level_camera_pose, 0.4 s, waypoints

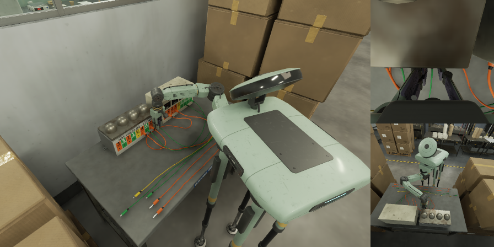R -158 890 976, -4 100 3, 63 0 77, 23. Base. Camera 952, 2 67 75, 100 -3 0
R460722494496600503563500577023 B500500500

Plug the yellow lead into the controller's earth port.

R468714493496600504568500573023
